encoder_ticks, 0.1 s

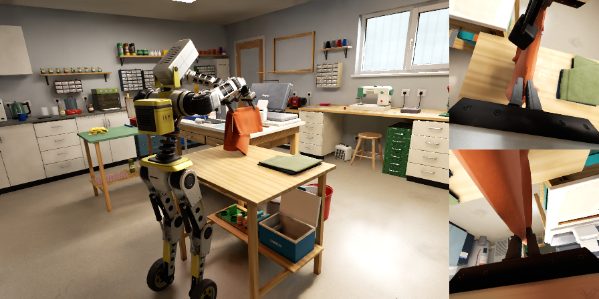R joints 104 0 -118 31 -83 65 -132, 717 -124 319, 53 -16 -83, 27 96 -1, 11. L joints 122 1 -116 84 96 -56 67, 528 -71 320, 51 -13 -85, -27 -96 -1, 8. Torso joints 469. Base. Camera -924 -1046 549, 78 57 -27, 58 -82 -5
3237,2049,703,2396,1102,2788,546,11,3441,2061,723,3003,3138,1407,2813,8,469,0,0,2048

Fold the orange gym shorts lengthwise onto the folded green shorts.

3252,2069,693,2448,1093,2791,593,5,3444,2079,727,3027,3134,1415,2799,6,469,0,0,2048
